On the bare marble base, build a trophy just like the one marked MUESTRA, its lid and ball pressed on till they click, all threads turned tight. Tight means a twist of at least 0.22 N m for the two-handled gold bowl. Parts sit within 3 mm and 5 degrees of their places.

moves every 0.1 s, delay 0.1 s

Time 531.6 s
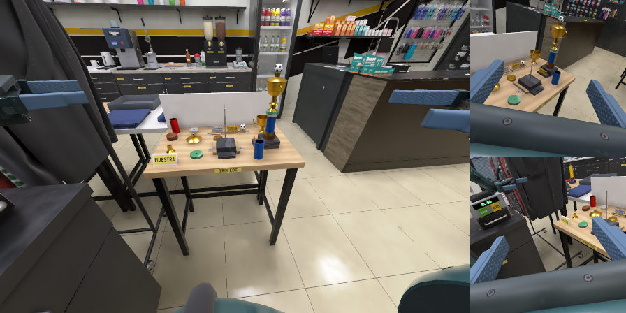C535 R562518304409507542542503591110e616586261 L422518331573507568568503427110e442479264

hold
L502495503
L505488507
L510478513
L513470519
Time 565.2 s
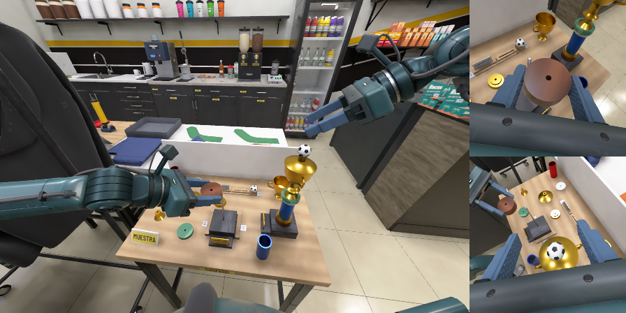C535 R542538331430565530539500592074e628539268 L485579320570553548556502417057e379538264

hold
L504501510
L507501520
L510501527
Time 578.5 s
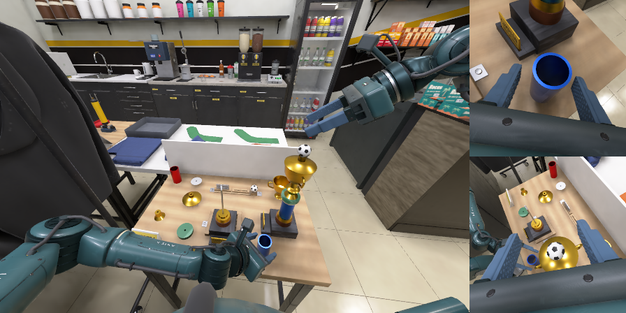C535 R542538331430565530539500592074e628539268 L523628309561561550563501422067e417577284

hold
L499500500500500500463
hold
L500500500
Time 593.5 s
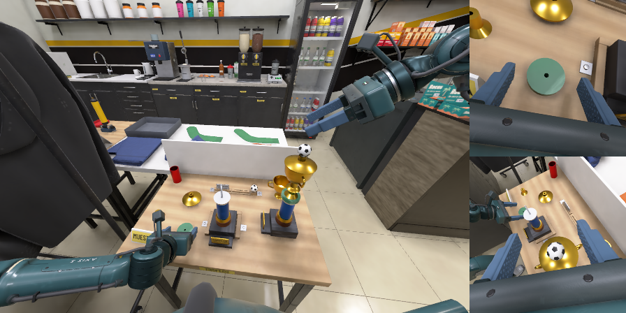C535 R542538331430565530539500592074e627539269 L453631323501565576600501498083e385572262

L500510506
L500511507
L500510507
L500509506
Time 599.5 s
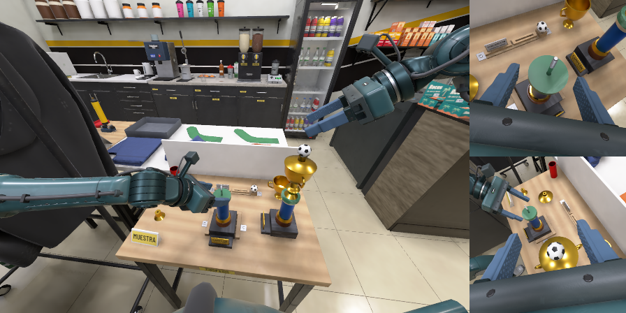C535 R542538331430565530539500592074e628540269 L485592329553565554571501430070e388541274

L454515506497478501492
L452525510496474501500
L453527510497473501496
L453529509497473501500
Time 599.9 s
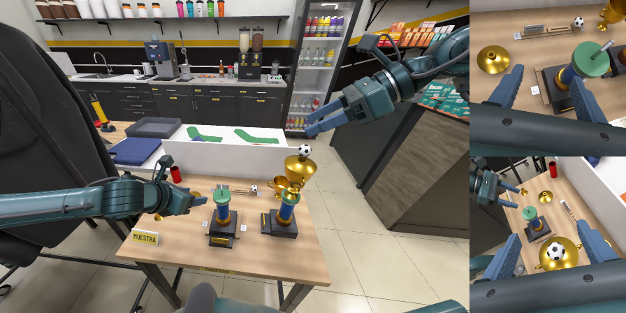C535 R542538331430565530539500592074e628539269 L467596330535568564588499453062e380544266

L453530508497473501495
L454530508497473501500
L454530507497473501496
L454530506496474501500
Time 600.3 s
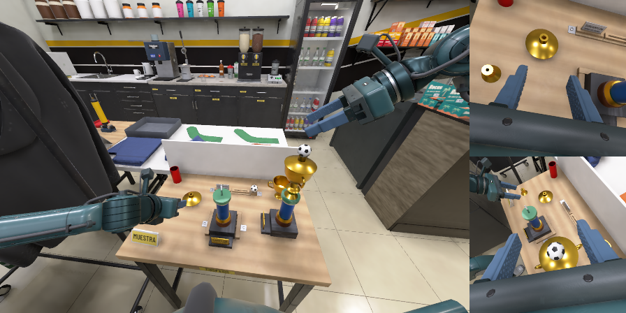C535 R542538331430565530539500592074e628539269 L447608334508571570600498491053e378552262

L455530506496476501500
L462529508497480501500
L471528509498485501500
L483522508499492501500
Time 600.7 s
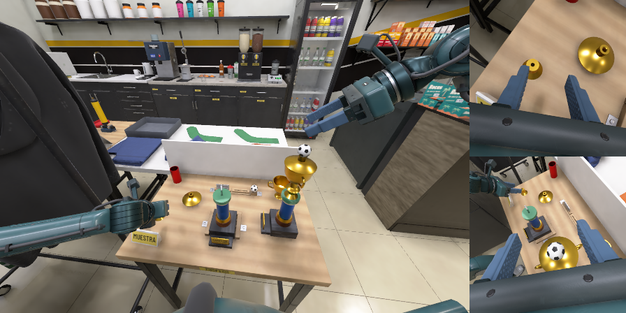C535 R542538331430565530539500592074e628540269 L429621336484574565597500525049e379557261

L492516506500497501497
L498509504500499500500
hold
hold
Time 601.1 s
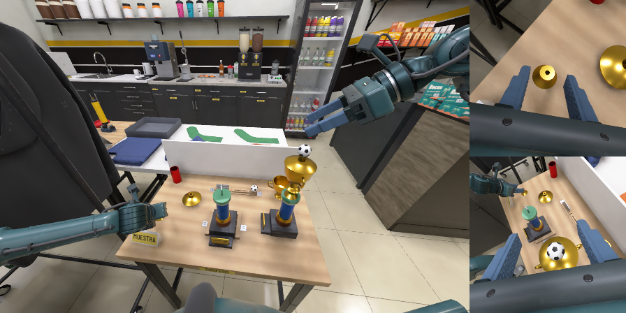C535 R542538331430565530539500592074e628539269 L424628339478575563595500533046e381561262

hold
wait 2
L499505503
L498510505
L497512506e504502505
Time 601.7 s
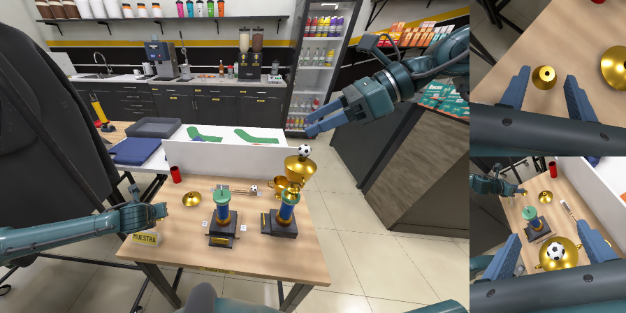C535 R542538331430565530539500592074e628539269 L423630340478575563594500533046e381561263

L498510505
L499508505
L499508504
hold
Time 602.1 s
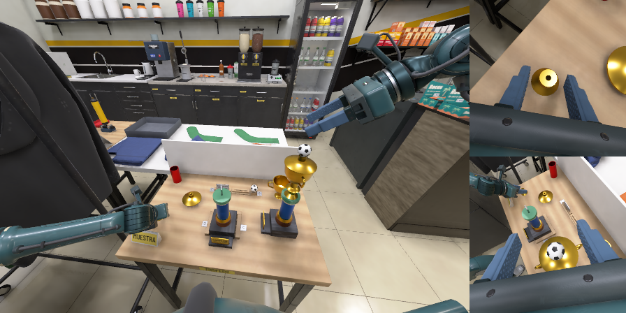C535 R542538331430565530539500592074e627539269 L423633342478575563595500533046e382562264

hold
L500500500
L500500500500500500465
hold
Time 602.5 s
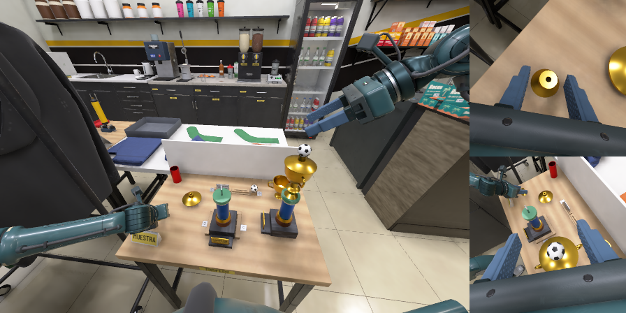C535 R542538331430565530539500592074e627539269 L423634343478575563595500533044e383562265

hold
hold
hold
hold
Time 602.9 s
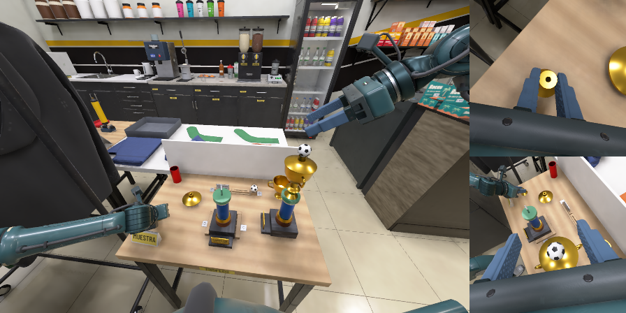C535 R542538331430565530539500592074e627539269 L423634343478575563595500532021e383562265

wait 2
L501490500
L504478499500501500500
L515469496500503500500
L526466493500505500500
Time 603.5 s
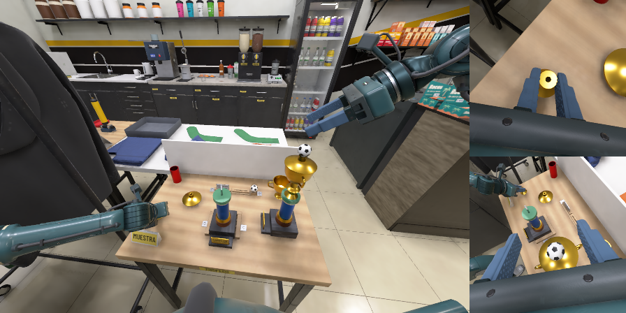C535 R542538331430565530539500592074e628539269 L423630342478575563595500532021e382560264

L536465490500507500500
L541466488500508500500
L543467488500508501500
L545466488500508500500
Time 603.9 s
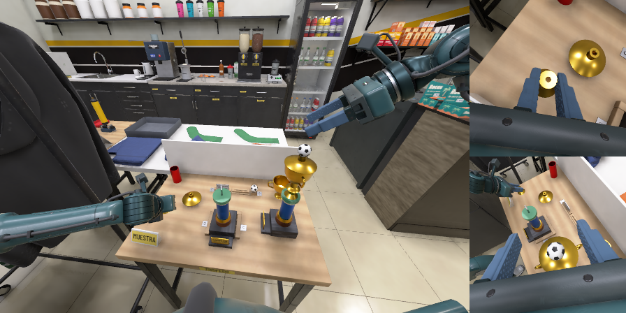C535 R542538331430565530539500592074e628539269 L437615338484575565597500523021e383556267

L544466488500509500500
L543467488500509500500
L544467488500508500500e520484522
L544467488500508500500e524481523
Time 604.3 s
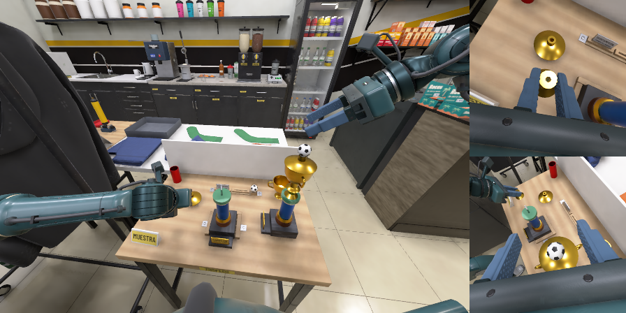C535 R542538331430565530539500592074e628539269 L456601333492574566599500511021e389551275

L544466488500508500500
L544466487499509500500
L542468488500508500500
L539471489500507500500
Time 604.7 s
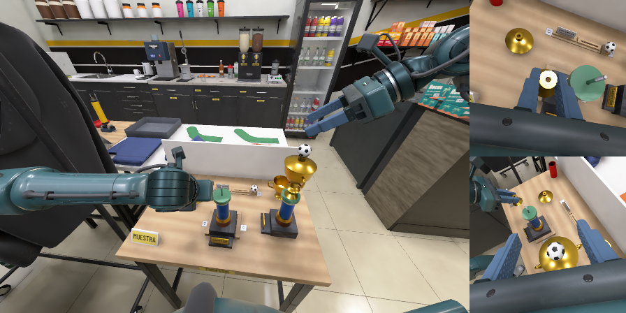C535 R542538331430565530539500592074e627539269 L474587328500575567600500499021e400543285

L530478491500506500500
L519485494500504500500
L509492497
hold
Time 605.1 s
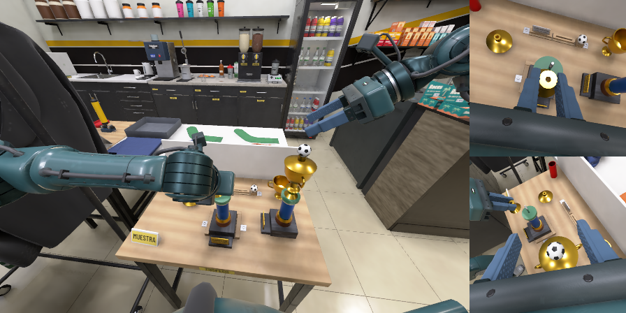C535 R542538331430565530539500592074e627539269 L487577324506575566600501491021e410538290

hold
hold
hold
L501501511
L502502522
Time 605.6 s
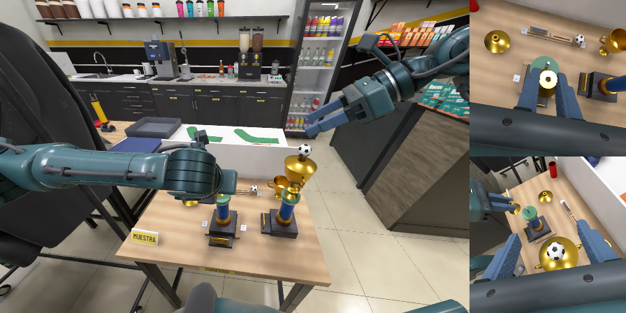C535 R542538331430565530539500592074e628539269 L488577325506574566600501490021e410537290

L503504522
L502505515
L501506507
L500507502
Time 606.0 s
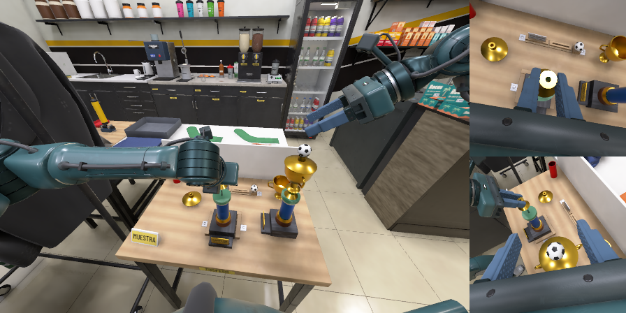C535 R542538331430565530539500592074e627539269 L489578332506575566600501491021e411538291

L500510500
L500513500
L500518500
L500522500
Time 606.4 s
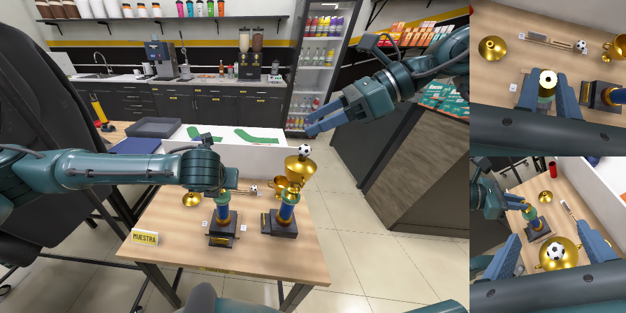C535 R542538331430565530539500592074e627539269 L489583333506575566600501490021e411541291

L500520500
L500514500500501500516
hold
L500502499
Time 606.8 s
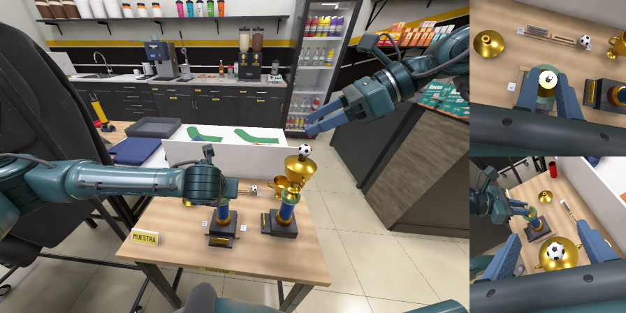C535 R542538331430565530539500592074e627539269 L489590333506574566599501490027e411545291

hold
L500500500
hold
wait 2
R507505505499500495503 L499492494
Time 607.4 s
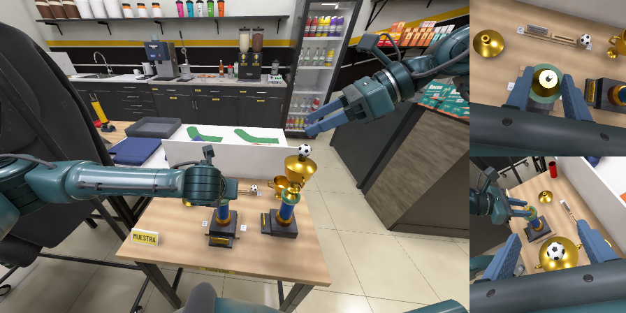C535 R542538331430565530539500592074e628539269 L489590333506575566599501490037e411545291

R515510512499499490509 L497484488
R524517520499496485500 L491477487501500500500
R529523525499492482504 L482476490502499499500
R529528528499486480500e487498524 L469483500504499499500
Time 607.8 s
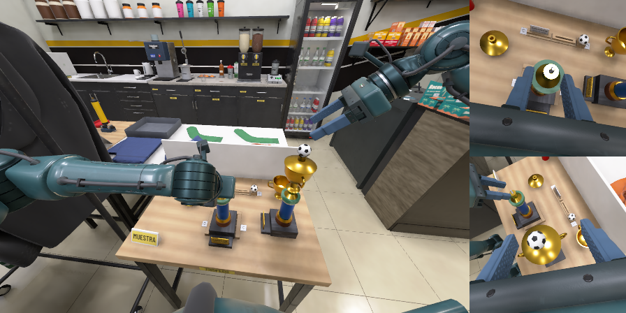C535 R549543337440575526535495593087e626539273 L486583328506574567599501490037e409542290

R526532529499480480504e484497527 L458492510506500499500
R519537528499478481500 L453498517507500500500
R513542526499479481504 L452499518507500499500
R505546523499482482500 L453499518507500499500
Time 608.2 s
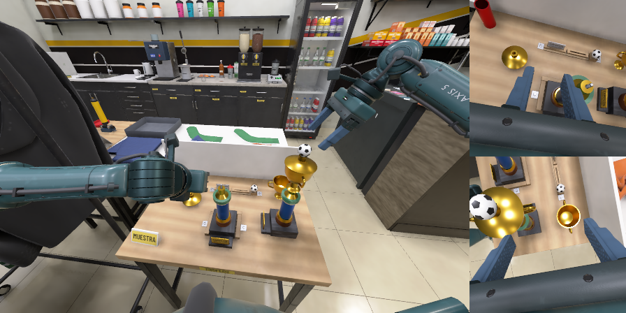C535 R560559350461591509502491600095e618539286 L467579333507567574600500490037e390541277

R498549520499485484503 L452499518508500499500
R493550518500487486500 L455499517507500500500
R492550517500489487500 L459499516506500500500
R491549516501490488500 L469499512505500500500
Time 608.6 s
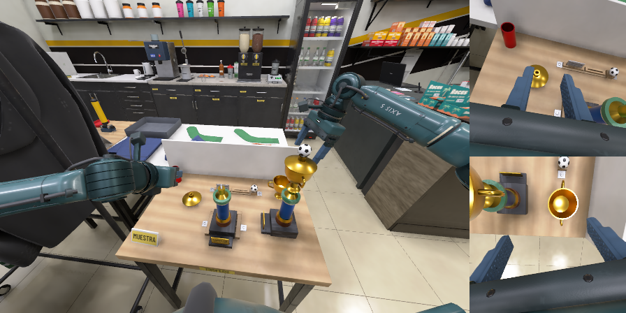C535 R558578357477597502482494598098e611542293 L450579340507560580599501490037e380543265

R490548515501491490504 L480499508503500499500
R489549514500491491500 L490499504502500499500
R489549514500491491500 L497500501501500500500
R490546513501492492500
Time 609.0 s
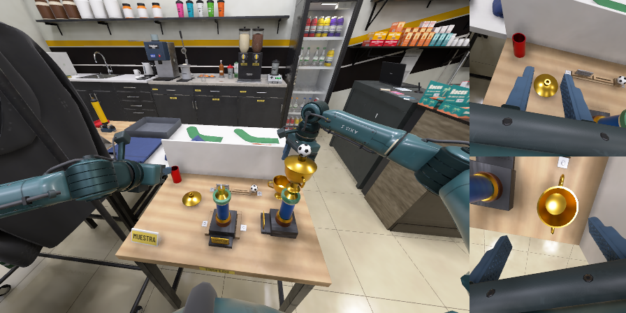C535 R554598363492600500468498595102e603548301 L442579342508556582599501490037e375544257

R491541511501493493500
R495532507500496495500
R497522504500498498503
R499511501
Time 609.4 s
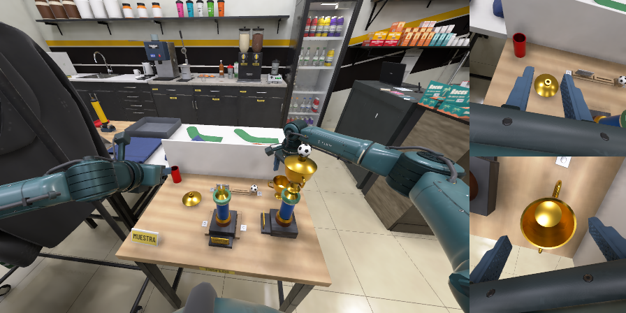C535 R551614367501600499460501592102e594554306 L442579342508556582599501490037e375544257

R500503500501500500500
hold
hold
hold
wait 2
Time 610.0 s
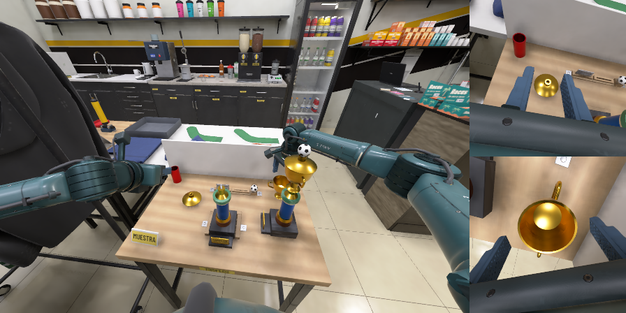C535 R551616367501600500459500591105e594555306 L442579342508556582599501490037e375544257

hold
R499499500
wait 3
R500508501
R500515500
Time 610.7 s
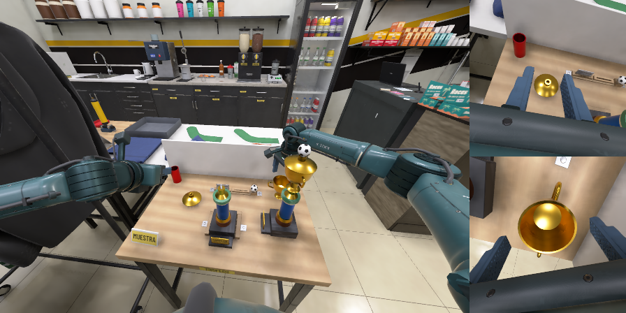C535 R551615367501600500459500591105e594555306 L442579342508556582599501490037e375544257

R500516500
R500512500
R500507500
hold
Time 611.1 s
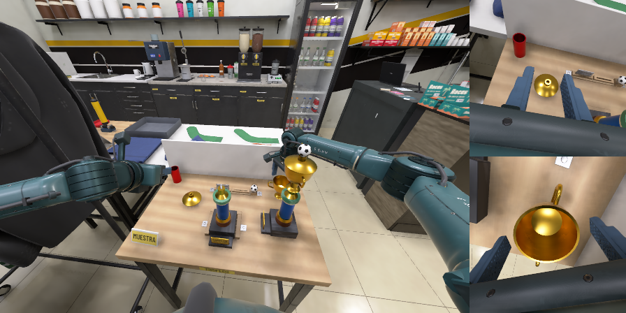C535 R551621367501600500459500591105e593557306 L442579342508556582599501490037e375544257

R500500500
R500500500500500500463
hold
hold
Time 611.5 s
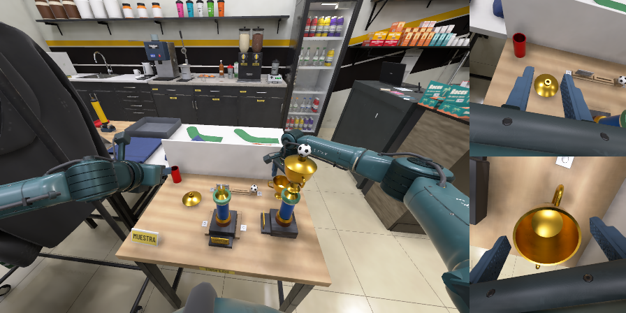C535 R551622367501600500459500591102e593557306 L442579342508556582599501490037e375544257

hold
hold
hold
hold
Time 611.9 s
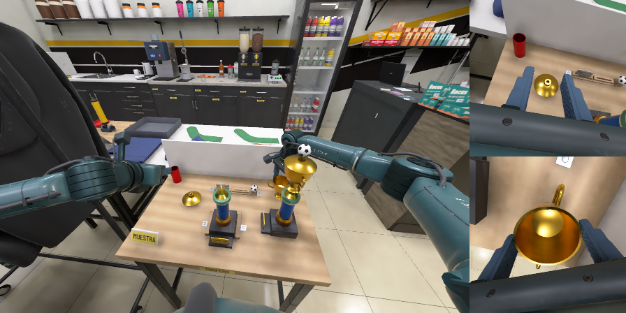C535 R551622367501600500459500591080e593557306 L442579342508556582599501490037e375544257

hold
R499489500500499500500
R495477499
R486467497500498500500e497484505
R475464495500496500500
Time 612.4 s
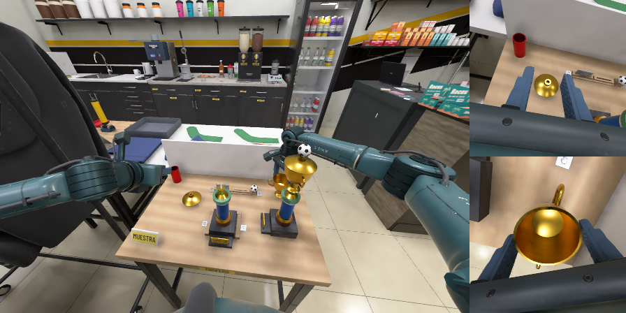C535 R549616367501600500459500591079e593554306 L442579342508556582599501490037e375544257

R466462492500495500500
R462464487500495500500 L500500500
R461465483500496500500
R461465479
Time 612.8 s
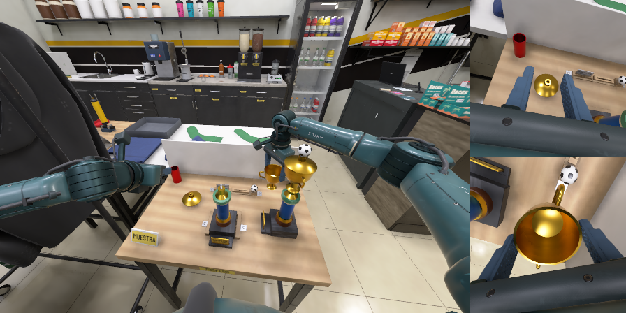C535 R537602364501600501453500588079e589549309 L442579342508556582599501490037e375544257

R463465475499499500500
R465466472
R466467470
R465467470500502500500
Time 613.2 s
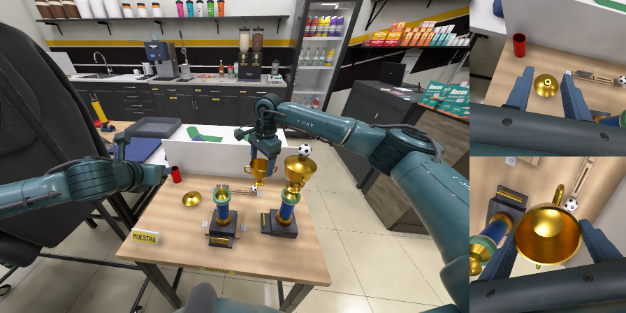C535 R522588354501600500451500587079e583543312 L442579342508556582599501490037e375544257

R465468471500507500500e481478505
R465468471500511500500e479473504
R467470472500512500500e478468502
R470472475500510500500e479470500
